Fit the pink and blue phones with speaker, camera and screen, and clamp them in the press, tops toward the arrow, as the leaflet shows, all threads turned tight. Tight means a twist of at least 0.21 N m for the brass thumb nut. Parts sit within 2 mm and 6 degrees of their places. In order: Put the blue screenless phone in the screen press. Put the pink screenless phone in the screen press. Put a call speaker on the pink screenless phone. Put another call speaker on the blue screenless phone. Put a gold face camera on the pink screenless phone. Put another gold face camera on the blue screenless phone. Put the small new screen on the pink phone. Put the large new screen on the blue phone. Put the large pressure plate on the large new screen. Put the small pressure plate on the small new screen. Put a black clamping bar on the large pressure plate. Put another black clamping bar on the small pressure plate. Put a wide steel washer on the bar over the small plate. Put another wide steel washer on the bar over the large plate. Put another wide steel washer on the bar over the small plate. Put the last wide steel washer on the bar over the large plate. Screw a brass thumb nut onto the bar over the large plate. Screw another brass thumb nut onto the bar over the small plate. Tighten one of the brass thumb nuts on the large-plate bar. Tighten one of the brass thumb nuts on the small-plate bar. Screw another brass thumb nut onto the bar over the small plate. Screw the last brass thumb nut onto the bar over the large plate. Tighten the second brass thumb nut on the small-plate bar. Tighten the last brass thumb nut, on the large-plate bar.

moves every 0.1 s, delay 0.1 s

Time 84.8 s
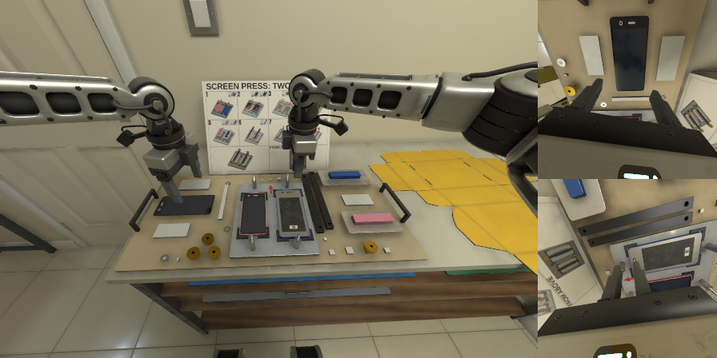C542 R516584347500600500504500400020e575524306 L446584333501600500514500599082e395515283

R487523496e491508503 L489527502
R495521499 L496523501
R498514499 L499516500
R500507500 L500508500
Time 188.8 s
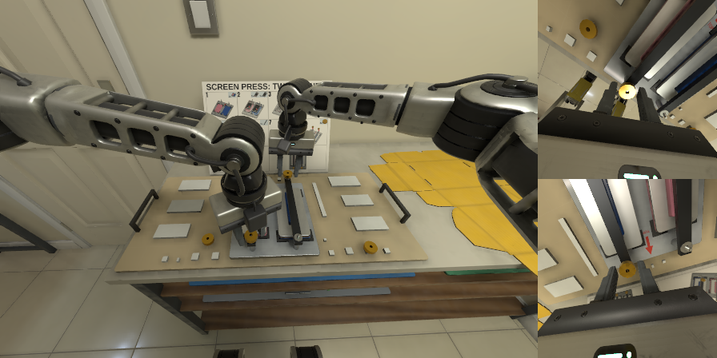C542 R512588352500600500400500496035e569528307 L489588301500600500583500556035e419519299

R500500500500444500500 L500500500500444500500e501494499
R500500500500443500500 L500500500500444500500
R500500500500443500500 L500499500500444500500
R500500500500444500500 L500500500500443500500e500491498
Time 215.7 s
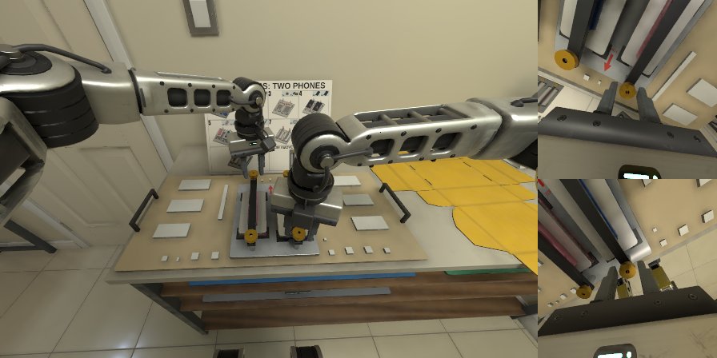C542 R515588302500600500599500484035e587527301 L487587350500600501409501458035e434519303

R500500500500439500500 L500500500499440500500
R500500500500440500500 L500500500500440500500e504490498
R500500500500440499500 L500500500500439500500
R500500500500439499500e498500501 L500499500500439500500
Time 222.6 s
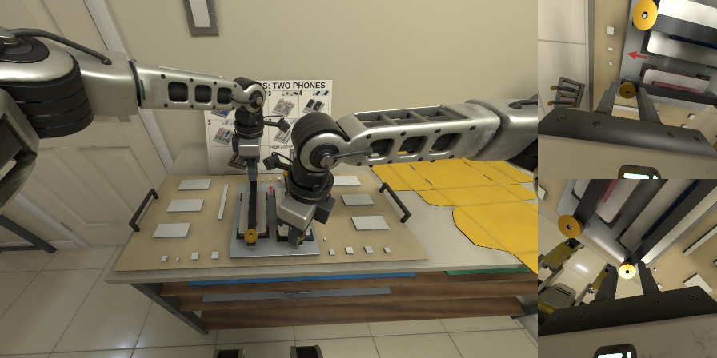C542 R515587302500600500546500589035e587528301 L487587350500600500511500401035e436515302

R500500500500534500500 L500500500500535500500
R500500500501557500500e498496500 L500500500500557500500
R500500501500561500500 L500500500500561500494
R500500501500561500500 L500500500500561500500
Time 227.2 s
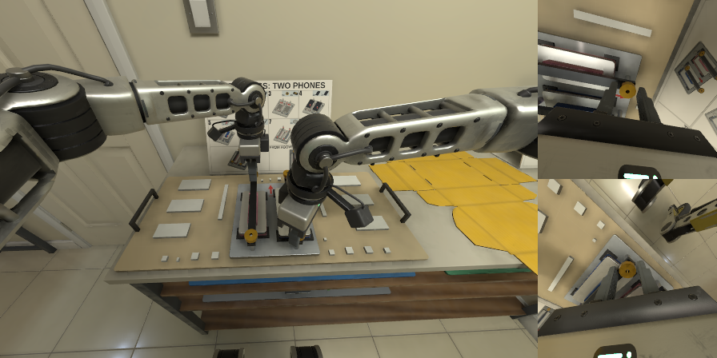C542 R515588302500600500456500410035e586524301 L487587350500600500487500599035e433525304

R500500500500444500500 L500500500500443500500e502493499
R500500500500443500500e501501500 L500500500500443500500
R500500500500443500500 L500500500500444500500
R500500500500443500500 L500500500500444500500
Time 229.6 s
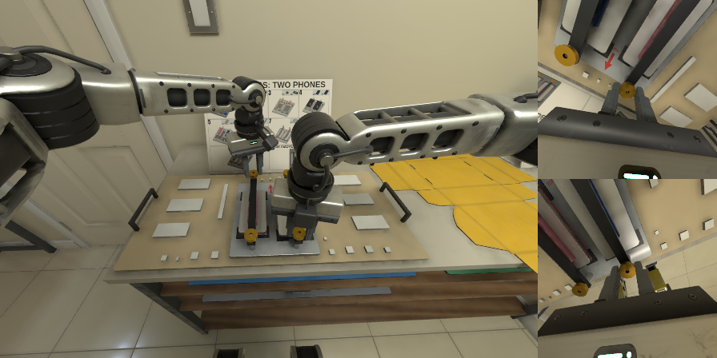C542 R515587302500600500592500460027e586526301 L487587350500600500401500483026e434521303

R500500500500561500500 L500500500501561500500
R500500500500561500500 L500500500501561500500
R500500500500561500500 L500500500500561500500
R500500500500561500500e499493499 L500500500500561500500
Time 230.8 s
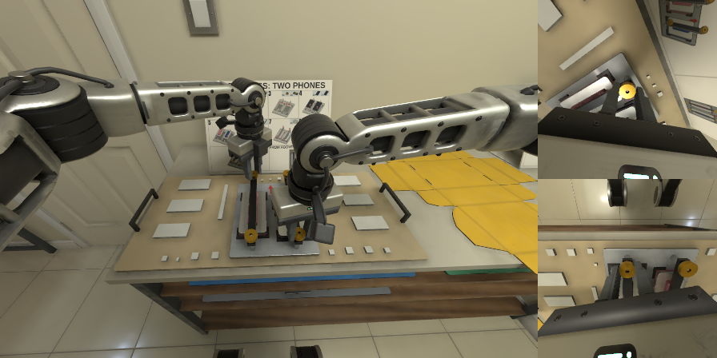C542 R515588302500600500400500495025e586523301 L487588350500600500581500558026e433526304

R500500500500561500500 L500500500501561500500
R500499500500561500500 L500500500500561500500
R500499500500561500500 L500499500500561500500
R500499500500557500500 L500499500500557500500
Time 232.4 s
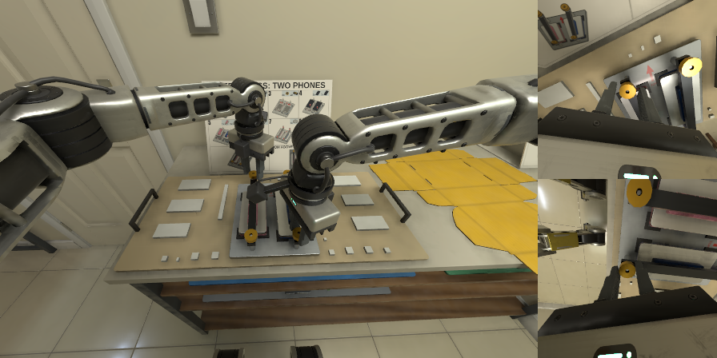C542 R515588302500600500452500588036e586520301 L487588350500600500588500453036e432528304

R500501500500443500500 L500501500500444500500
R500501500500443500500 L500500500500443500500
R500500500500444499500e499502501 L500500500500443500500
R500500500500444500500 L500500500500444500500e501493499
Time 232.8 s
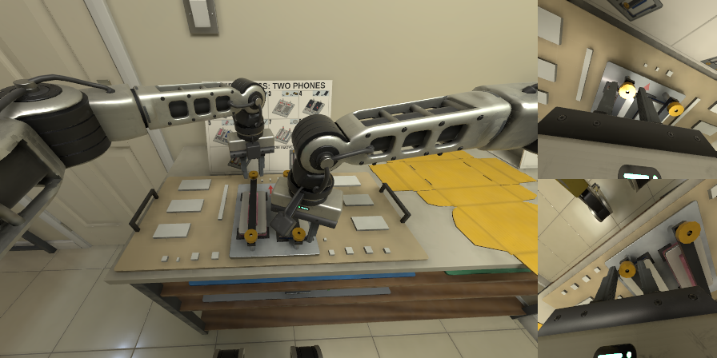C542 R515588302500600500403500523035e586522301 L487588350500600500594500534034e432528304

R500500500500443500500 L500500500500444499500
R500500500500443500500 L500500500500443499500
R500500500500443500500 L500500500499443500500
R500500500500444500500e500501500 L500500500499443500500
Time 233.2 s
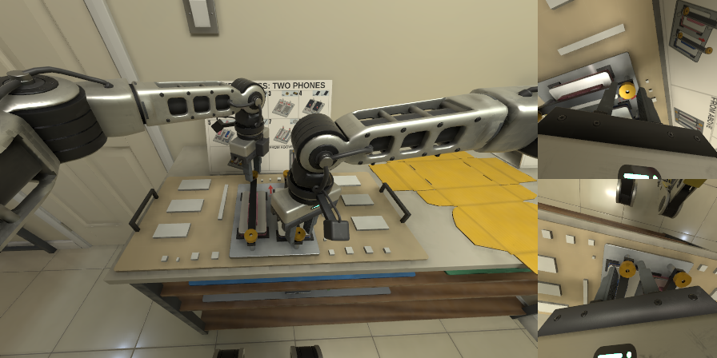C542 R515588302500600500417500444035e586523301 L487588350500600500538500592034e433525304

R500500500500444500500 L500500500500444500500
R500500500500443500500 L500500500500444500500
R500500500500443500500 L500499500500443500500
R500500500500444500500e501500500 L500500500500443500500
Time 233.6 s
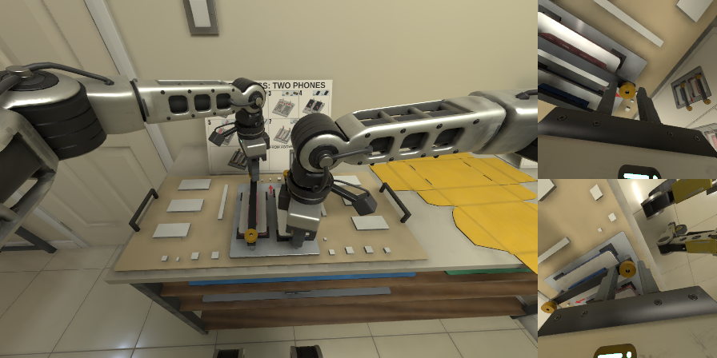C542 R515588302500600500486500401035e586525301 L487588350500600500458500591034e433524303

R500500500500444500500 L500500500500444500500
R500500500500443500500 L500500500500444500500
R500500500500443500500 L500500500500443500500
R500500500500444500500 L500500500500443500500e502493499
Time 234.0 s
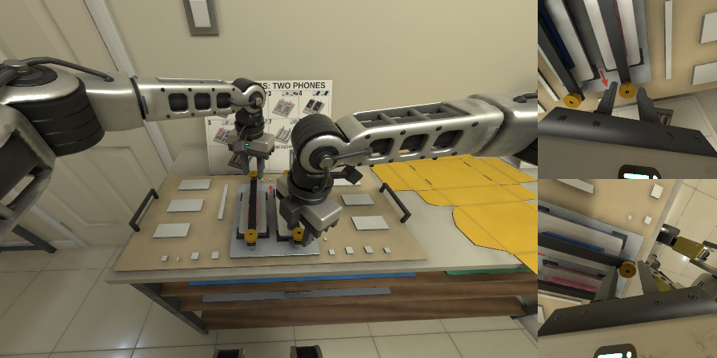C542 R515588302500600500564500423035e586526301 L487588350500600500404500529034e434523303

R500500500500444500500 L500500500500443500500
R500500500500444500500 L501500500500444500500
R500500500500443500500e499500500 L500500500500444500500
R500500500500443500500 L500499500500443500500
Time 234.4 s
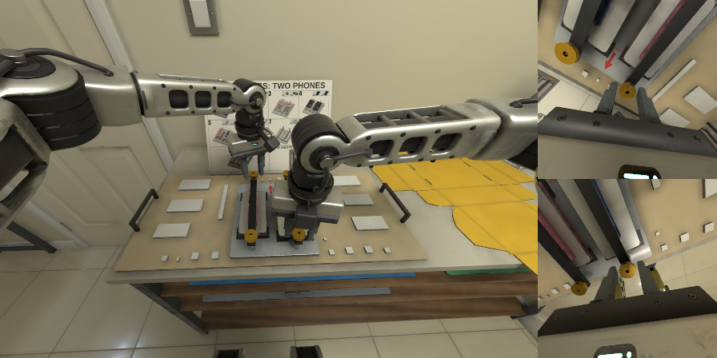C542 R515588302500600500600500495035e587528301 L487588350500600500414500449034e434520303

R500500500500444500500 L500499500500443499500
R500500500500444500500 L500500500500444499500e503492499
R500500500500443500500 L499500500500444500500
R500500500500443500500 L500500500499443500500
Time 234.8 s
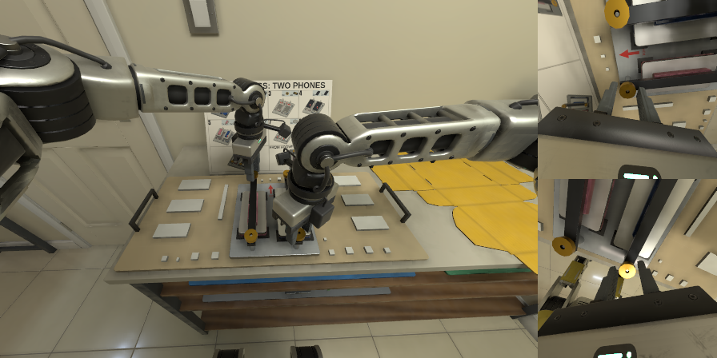C542 R515588302500600500571500571035e587528301 L487588350500600501480501402034e435517302

R500500500500451499484e498499501 L500500500499451500485
R500500500500490499500 L500500500500490500500
R500500501501532500500 L500500500500532500500
R500500501501553500500 L500500500500553500500
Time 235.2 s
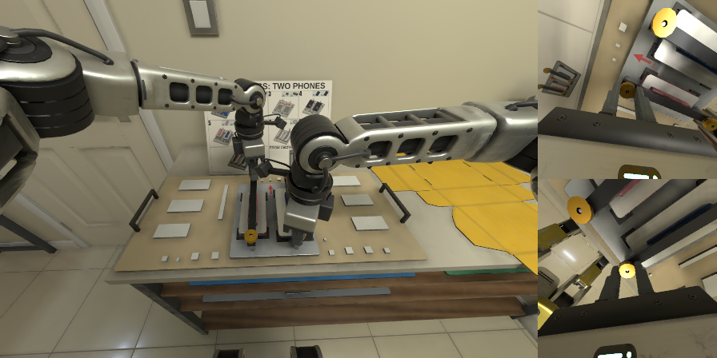C542 R515588302500600500539500592025e586529302 L487588350500600500518500402025e436516302

R500500500500557500500e501495499 L500500500501557500500
R500500500500558500500 L500500500501557500494
R500500500500557500500 L500500500500557500500
R500500500500557500500 L500500500500557500500
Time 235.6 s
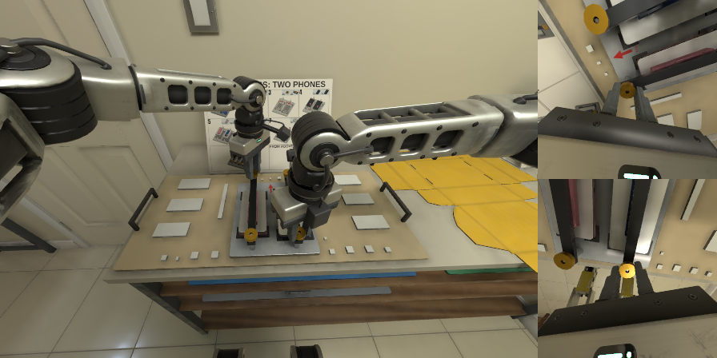C542 R515587302500600500595500532025e587526301 L487587350500600500439500420025e435518303

R500500500500557500500 L500500500500557500500e498501500
R500500500500557500500 L500500500500556500500
R500500500500557500500 L500500500500557500500
R500499500500557500500 L500500500500557500500
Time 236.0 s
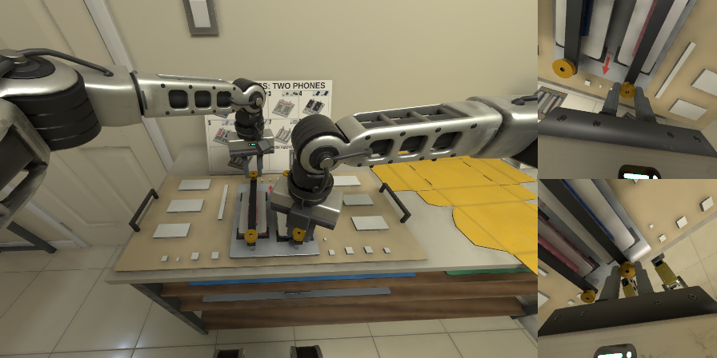C542 R515588302500600500588500452025e586527301 L487588350500600500400500491025e434521303

R500499500500557500500 L500500500501557500500
R500499500500558500500e498496500 L500500500501557500500
R500499501500558500500 L500500500500557500500
R500499501500557500500 L500500500500557500500
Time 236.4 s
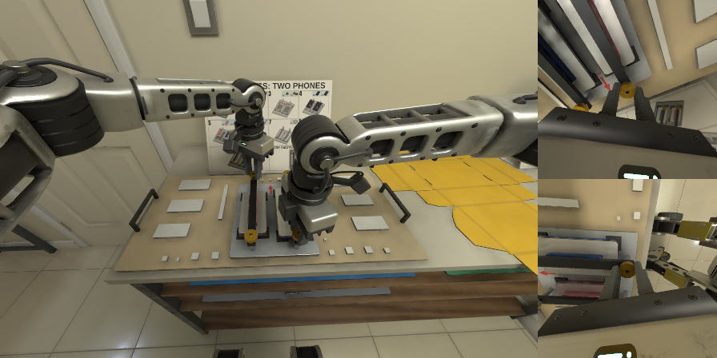C542 R515588302500600500522500402025e587526301 L487588350500600500427500568025e433523303

R500499501500557500500e500493499 L500500500500557500500
R500499501500557500500 L500500500500557500500
R500499501500557500500 L500500500501557500500
R500499501500557500500 L500500500501557500500
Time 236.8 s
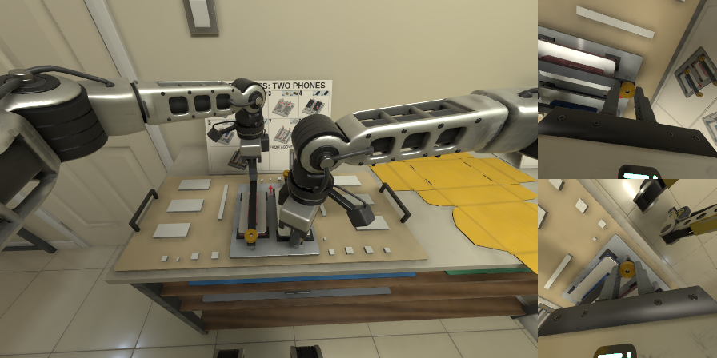C542 R515588302500600500442500418025e586524301 L487588350500600500502500600025e433525304

R500499501500557500500 L500500500500557500500
R500499501500558500500 L500500500500557500500
R500499501500558500500e500493499 L500500500500557500500
R500499501500557500500 L500500500500558500500
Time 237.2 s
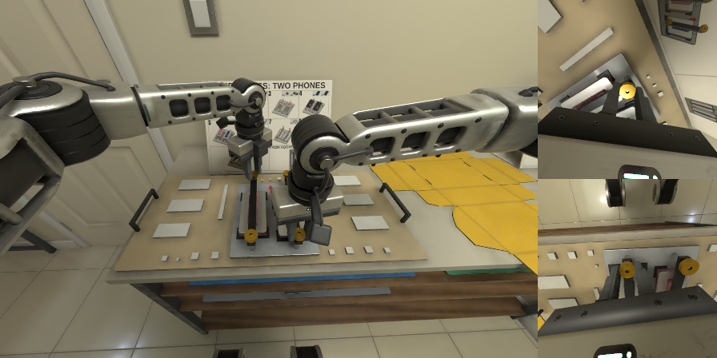C542 R515588302500600500401500489025e586523301 L487588350500600500575500567026e433527304

R500499501500557500500 L500500500500559500500e499499499
R500499501500558500500 L500500500500559500500
R500499500500555500500 L500500500500554500500
R499499500500536500500 L500500500500535500500
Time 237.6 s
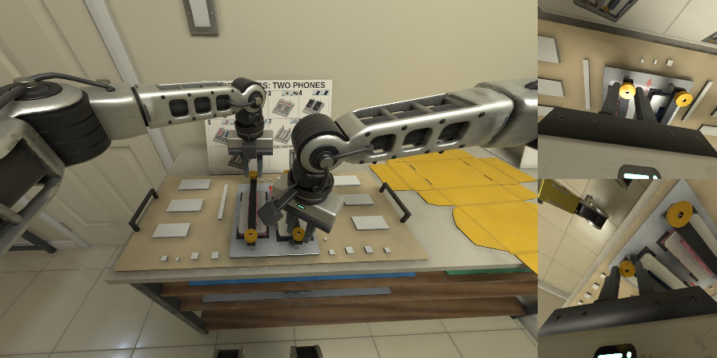C542 R515588302500600500424500565028e586521301 L487588350500600500599500489027e433527304

R499499500500515500500
hold
hold
hold
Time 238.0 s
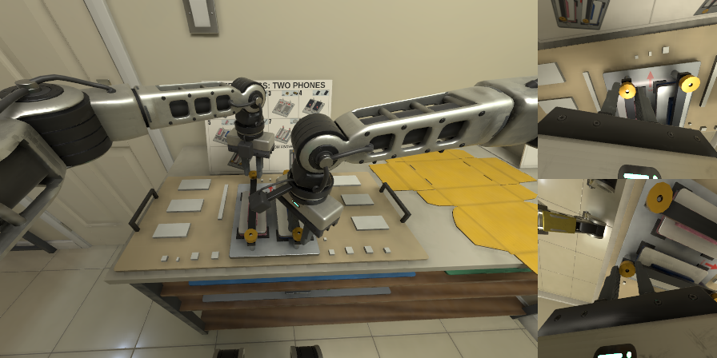C542 R515588302500600500440500580027e586520301 L487588350500600500595500469027e433528304

hold
hold
L500501499
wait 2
R499500500500512500500 L500501500500513500500
R499500500500523500500 L500501500500524500500
R500500501500518500500 L500501500500519500500
R500500501500507501504
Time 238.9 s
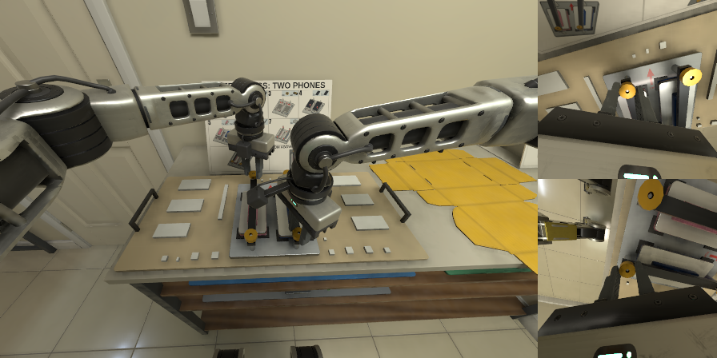C542 R515588302500600500454500589026e585520301 L487588350500600500589500454027e433528304

hold
hold
R500500501500500500504
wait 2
R500500501501510500500 L500501500500511500500
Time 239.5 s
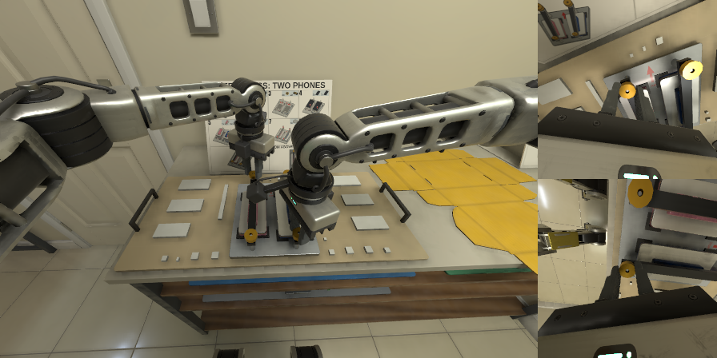C542 R515588302500600500460500592025e586520301 L487588350500600500586500448026e433528304

R500500501501519500500e500494499 L500501500500520500500
R500500500500516500500 L500501500500516500500
R500500500500508500504
hold
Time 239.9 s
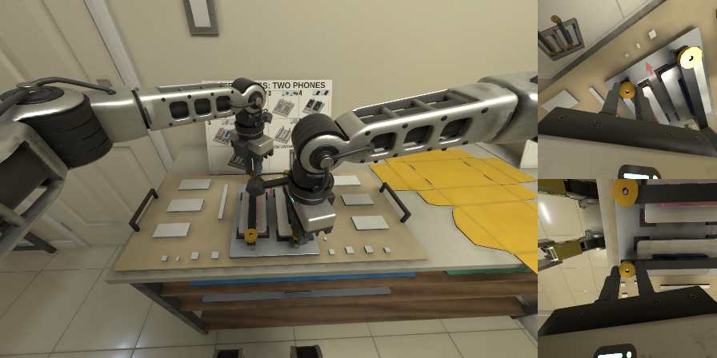C542 R515588302500600500476500597026e586519301 L487588350500600500574500433025e432528304

R500500501
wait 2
L500501500500475500510
L500501500500451500500
L500501500500441500500
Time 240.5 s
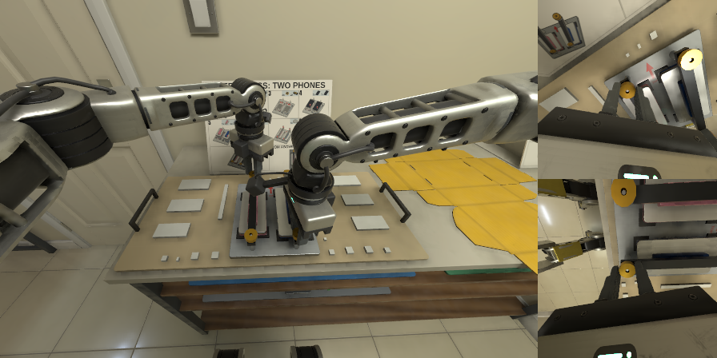C542 R515588302500600500477500597026e585519301 L487588350500600500582500443030e432528304

L500500500500440499500
L500499500500439499500
L500499501500439500500e502494500
L500500501500440500500
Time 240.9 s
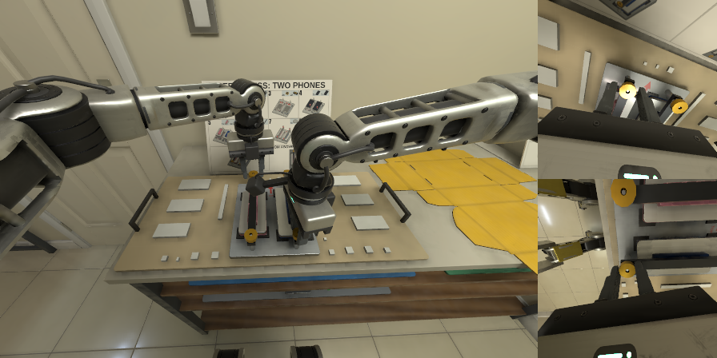C542 R515588302500600500477500597026e585519301 L487588350500600500596500527035e432528304

L500500500500448500484
L499500500500489500500
L500500500500533500500
L500500500500556500500
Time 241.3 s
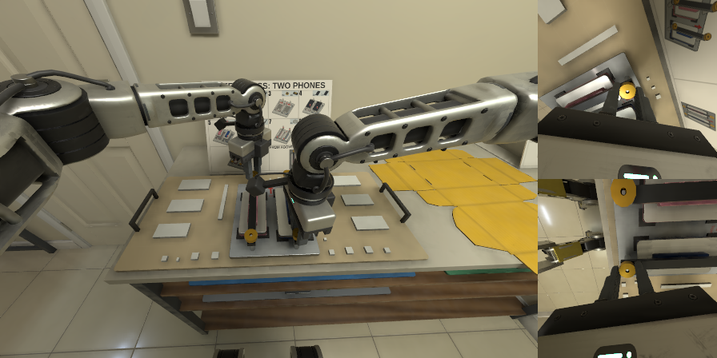C542 R515588302500600500477500597026e585519301 L487588350500600500564500577025e433526304

L500500500500561500500
L500500500500561500500
L500500500500557500500
L500500500500537500500
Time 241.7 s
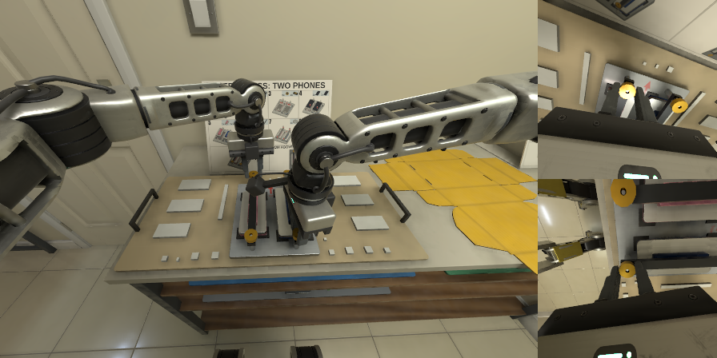C542 R515588302500600500477500597026e585519301 L487588350500600500600500504026e432528304

hold
hold
L500501500500501500500
L500501500500503500500
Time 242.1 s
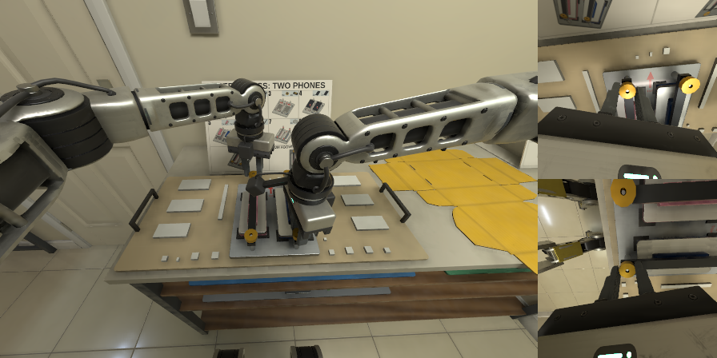C542 R515588302500600500477500597026e585519301 L487588350500600500596500472027e432529304

L500501500500514500500
L500501500500523500500
L500500500500518500500
hold
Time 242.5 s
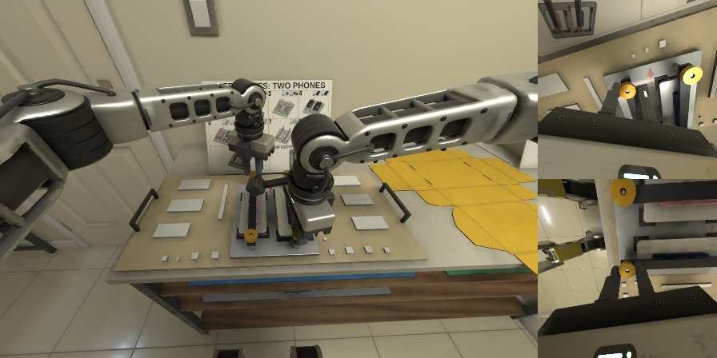C542 R515588302500600500477500597026e585519301 L487588350500600500588500453027e432529304

hold
hold
L500500500500511500500
L500500500500520500500
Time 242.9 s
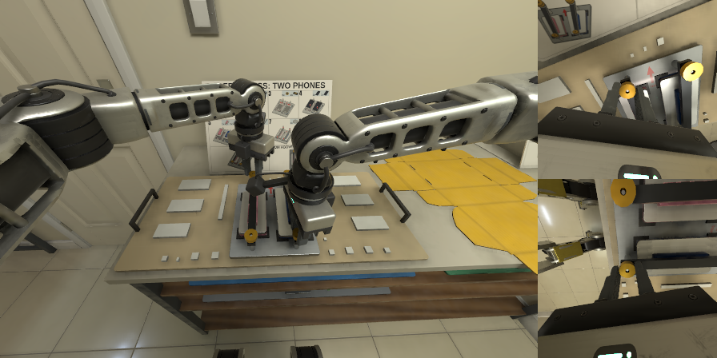C542 R515588302500600500477500597026e585519301 L487588350500600500586500449026e432529304

L500500500500515500500
hold
hold
L500500500500485500510e499496499
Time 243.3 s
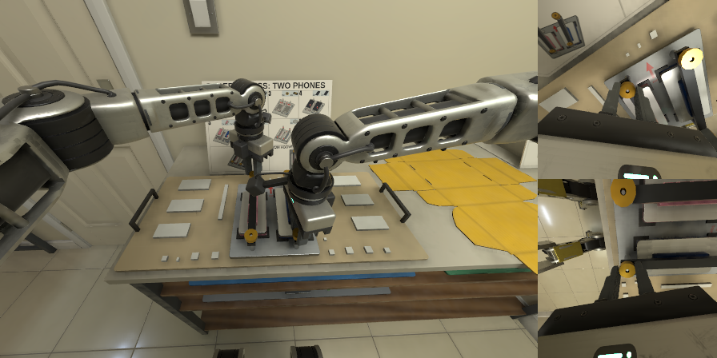C542 R515588302500600500477500597026e585519301 L487588350500600500576500435025e432529304

L500500500500469500500
L500499501500462500500
L501500501500465500484
L500500500500478500500
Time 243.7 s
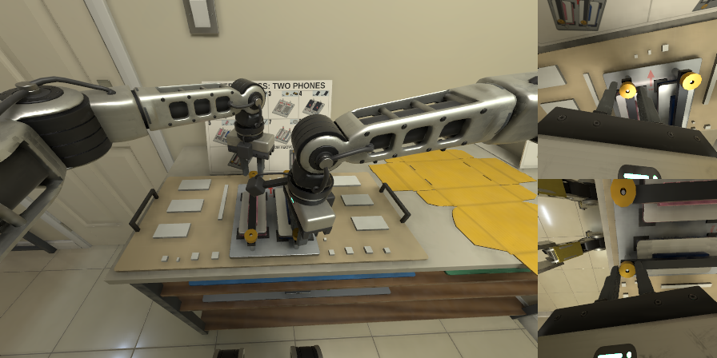C542 R515588302500600500477500597026e585519301 L487588350500600500596500472035e432528304

L500500500500491500500
hold
hold
hold
L500500500500511500500
